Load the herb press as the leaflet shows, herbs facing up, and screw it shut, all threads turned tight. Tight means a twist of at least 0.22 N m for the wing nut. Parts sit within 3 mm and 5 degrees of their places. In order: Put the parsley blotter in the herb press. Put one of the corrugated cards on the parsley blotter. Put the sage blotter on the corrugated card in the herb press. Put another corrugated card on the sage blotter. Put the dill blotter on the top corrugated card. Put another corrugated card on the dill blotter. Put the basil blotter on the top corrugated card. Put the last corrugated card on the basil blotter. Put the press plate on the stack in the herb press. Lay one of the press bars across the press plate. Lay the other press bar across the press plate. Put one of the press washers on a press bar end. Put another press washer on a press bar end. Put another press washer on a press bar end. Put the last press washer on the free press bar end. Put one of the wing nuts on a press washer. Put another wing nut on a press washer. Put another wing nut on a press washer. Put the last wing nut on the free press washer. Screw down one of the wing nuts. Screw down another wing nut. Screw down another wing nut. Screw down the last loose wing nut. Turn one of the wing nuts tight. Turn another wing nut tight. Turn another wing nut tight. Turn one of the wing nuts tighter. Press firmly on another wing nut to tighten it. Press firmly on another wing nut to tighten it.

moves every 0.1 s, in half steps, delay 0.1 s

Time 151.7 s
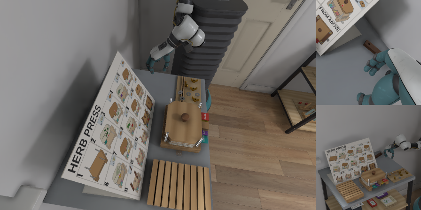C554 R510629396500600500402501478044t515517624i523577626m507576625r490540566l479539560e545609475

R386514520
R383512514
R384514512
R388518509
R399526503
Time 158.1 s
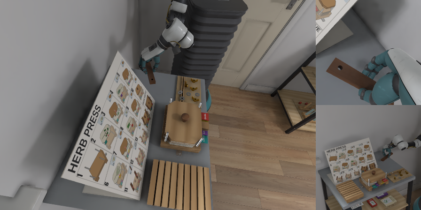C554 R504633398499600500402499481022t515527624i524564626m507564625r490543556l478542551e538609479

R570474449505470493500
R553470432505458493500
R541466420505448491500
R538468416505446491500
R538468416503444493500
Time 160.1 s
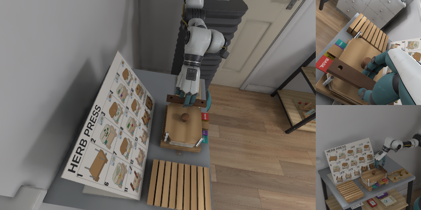C554 R539621343500600500485500401022t515527624i524564626m507564625r490543556l478542551e552589445

hold
hold
hold
R501496504
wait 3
R503496506
R504496510500500498500
R504498513
R502498514
R504498513
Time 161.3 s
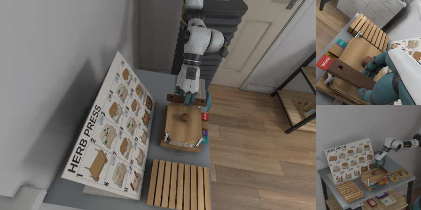C554 R539621345501600499485500401022t515527624i524564626m507564625r490543556l478542551e552590446

R506496513498500498500
R504500513
R504502510
hold
R502500502
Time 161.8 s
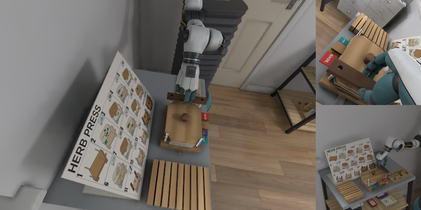C554 R540622347502600499485499401022t515527624i524564626m507564625r490543556l478542551e552593449

R502504502
R503508504
R503508504
R500508502
R500508502
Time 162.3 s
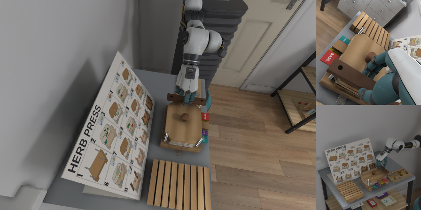C554 R540624347502600499485499401022t515527624i524564626m507564625r490543556l478542551e552593449

R500508502
R502508502
R502508502
R503508504
R503508504
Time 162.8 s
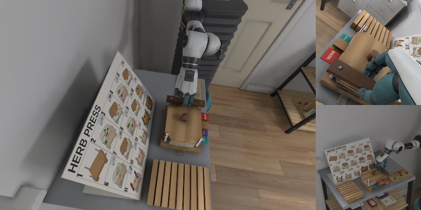C554 R540627347502600499485499401022t515527624i524564626m507564625r490543556l478542551e552594450

R502508502
R502506502
hold
hold
Rt502518495i499490497m499492497
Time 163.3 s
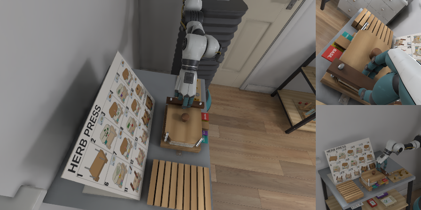C554 R540629347502600499485499401023t515526624i524564626m506565625r490543556l478542551e552594450

Rt500505499i500497499m500498499
Rt500499500i500501500m500501500
Rt500497500i500503500m500503500
Rt500495500i499506500m500505500
Rt500488500i500515500m500513500r500499502l500499501
Rt500492500i500511500m500510500r500498506l501498505
Rr500498504l501499504
Rr500498506l501499506
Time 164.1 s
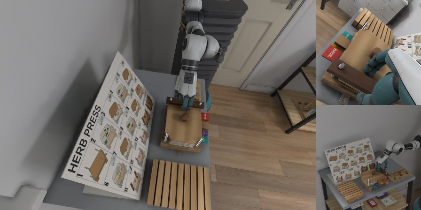C554 R540629347502600499485499401047t514516624i524578626m507577625r490542558l478540552e552594450

Rt501501500i500499500r500499505
R500494502l500499504
R500490502r500500502
R500480502
R502468502r500500501
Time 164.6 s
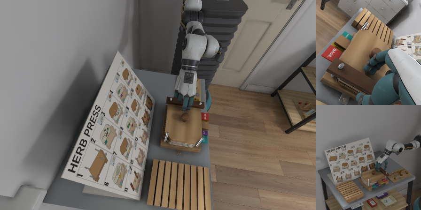C554 R540629348502600499485499401047t515516624i524577626m507578625r490540565l478539559e552594450

R502458502
R502462502
R502468502
hold
R502490502
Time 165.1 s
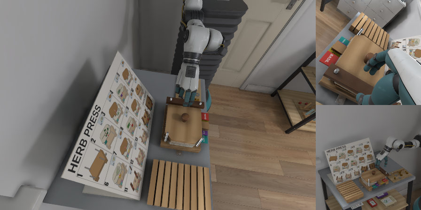C554 R540621347502600499485499401047t515516624i524577626m507578625r490540566l478539560e552593449

hold
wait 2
Rt506503501i500505500m500501501
Rt532519497i501518499m500512502r500499508l501500502
Rt550541484i502545488m499535501r498512538l500501517
Rt545559467i502551479m498563485r493557553l492526542
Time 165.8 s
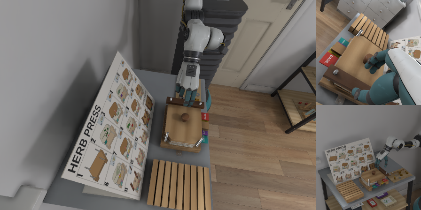C554 R540620347502600499485499401047t537527624i524591625m507586627r490539572l479539561e552593448

Rt514564456i501539478m498555479r493599523l481568533
Rt488550464i500518487m498530482r495588491l482576508
Rt486525482i501509492m499510491r500537486l487550487
Ri499501499m500504496r500508493
Rt498491507i493477518m499479513r500489508l498504496
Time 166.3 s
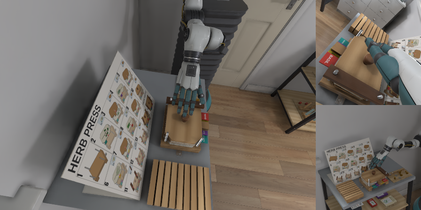C554 R540620347502600499485499401028t560602575i526640601m504648607r483637605l459616592e552593448

Rt493477513i490444528m499430516r502449515l503478511
Rt482464511i493420520m501403483r506412491l513438506
Rt470457499i498434505m503426454r507421459l518428479
Rt472465493i501464497m502468458r503460449l513451458
Rt483480494m501494482r501491469l509484465
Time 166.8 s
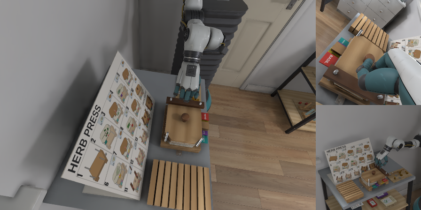C554 R540620347502600499485499401000t535560586i517555627m505546587r489542586l472545585e552593448

Rt491491498i500497499m500498493
Rt497498498i500498499m500500496r500500497
R493496507500502500500t498498499
R482496513498506502500t499499498i500499500
R460496525499510504500i500497499
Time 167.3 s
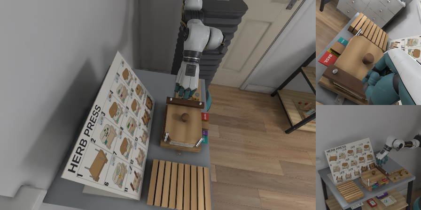C554 R539620348502600499484499401000t522545582i517549625m506544575r490540567l478538560e552593449

R439496537499514508500i500498500
R423492546500516510500
R416490553498518511500i500501500
R416486555498518511500
R419484557498518513500
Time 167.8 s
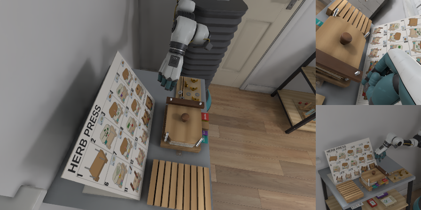C554 R521619358494600497471496404000t521544580i518546624m506544575r490540567l478538560e543598456

R421476560496518515500
R426472564496516515500i500502501
R430466565495514515500
R434462566495514515500
R439456571495514517500
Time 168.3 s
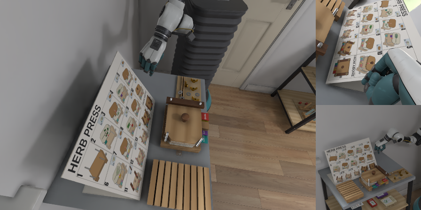C554 R501613374482598495459488410000t521544580i518547624m506544575r490540567l478538560e529603468

R448448572495512519500
R458444572493508519500
R468442571493506519500
R478450559495506515500
R487462541496504511500
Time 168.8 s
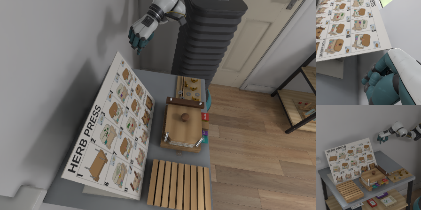C554 R488600391466594491454475415000t521544580i518548625m506544575r490540567l478538560e512601484

R496478523499502506500
R502488510501500504500
R502496502
hold
hold
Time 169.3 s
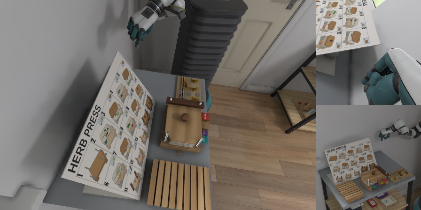C554 R487597396462592491454472415000t521544580i518548625m506544575r490540567l478538560e506599489

hold
hold
hold
R504496497
hold
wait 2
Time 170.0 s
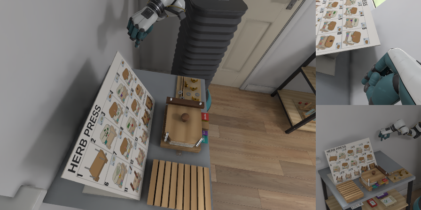C554 R487596395462592491454472415000t521544580i518548625m506544575r490540567l478538560e506599488

B501499499
B507493495
B518482488
B529471481
B535465477
B535464477
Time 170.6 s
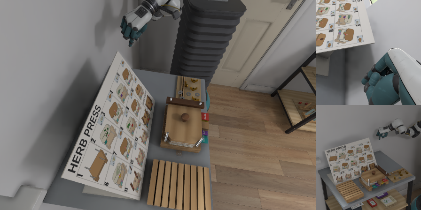C554 R478596393461592492452472417000t521544580i518548625m506544575r490540567l478538560e499599484

B531468479
B522478485
R513488511 B510490493
hold
hold
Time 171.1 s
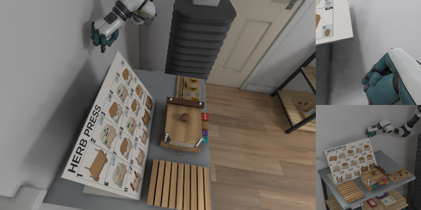C554 R454597384461592495446473420000t521544580i518548625m506544575r490540567l478538560e484600476

hold
hold
hold
hold
hold
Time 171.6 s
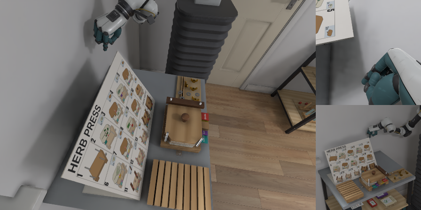C554 R456597386461592494447473420000t521544580i518548625m506544575r490540567l478538560e484599476

hold
R505496503
R502504501e493502504
R500520500e491516505
R502536499e490532503
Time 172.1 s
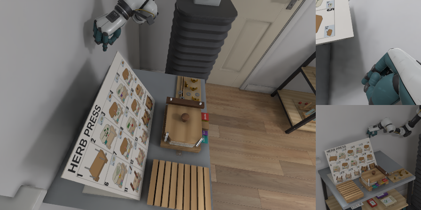C554 R456597386461592494447472420000t521544580i518548625m506544575r490540567l478538560e484600477

R502548499e490544503
R502554499e493548504
R502552499500500500500e491546505
R504544499e488540503
R504538499e486536502
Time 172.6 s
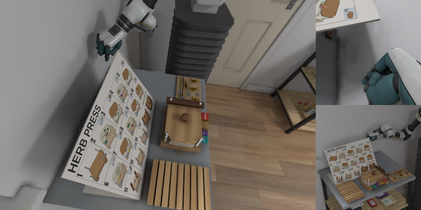C554 R456610385461592495446473420000t521544580i518548625m506544575r490540567l478538560e484611477

R502538501e486536502
R502538501e485536504
R502540501e485536504
R502538499e482534503
R502534499e478532502
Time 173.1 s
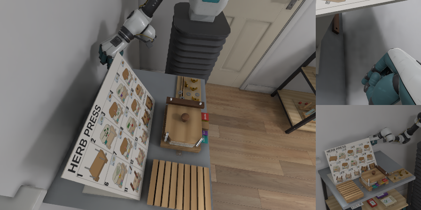C554 R456621385461592495446473420000t521544580i518548625m506544575r490540567l478538560e482621478

R502520499e473524499
hold
hold
hold
hold
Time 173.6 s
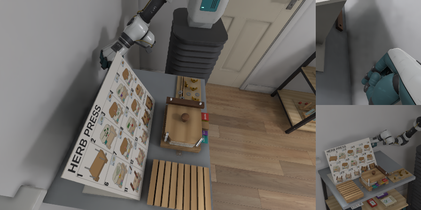C554 R456626385461592495447473420000t521544580i518548625m506544575r490540567l478538560e478626477

hold
hold
R503502495499494502500
R501506487496488507500
R498514478494478514500
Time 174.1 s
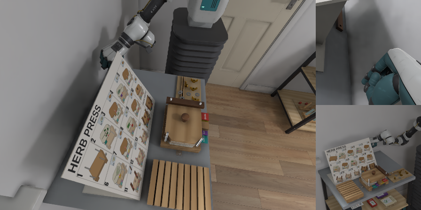C554 R456627385461592494448472419000t521544580i518548625m506544575r490540567l478538560e478626478

R496520470491470519500
R494524462489464522500
R493528458487460522500
R493528458487460522500
R493526458489460520500
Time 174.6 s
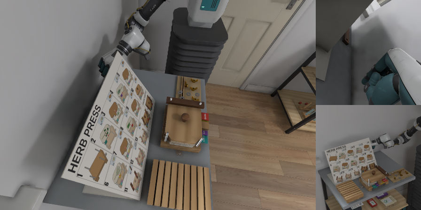C554 R454632376451584475476460412000t521544580i518548625m506544575r490540567l478538560e476624486

R491524453490464517500
R490524447491468513500
R488522441494472508500
R487520437497474505500
R486518435499478502500
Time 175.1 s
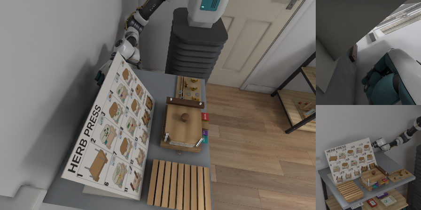C554 R451639362451574454508452413000t521544580i518548625m506544575r490540567l478538560e476625484

R488518433499482502500
R488514433499486502500
R488512433501488504500
R488508433501492504500
R490506432501494504500
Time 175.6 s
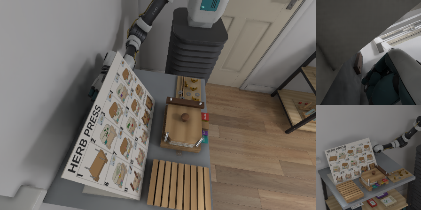C554 R447644345457573447523452415000t521544580i518548625m506544575r490540567l478538560e482628467

R491504436499494504500
R491502438499494504500
R492502448499494504500
R492500457
R493498467501496502500
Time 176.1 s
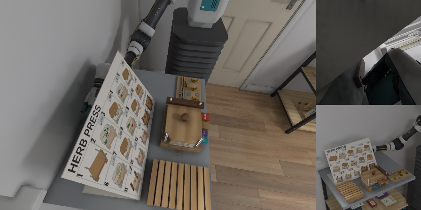C554 R444646328457572445529453417000t521544580i518548625m506544575r490540567l478538560e488625448

R497496474
R500496484
R499496490
hold
R502496499
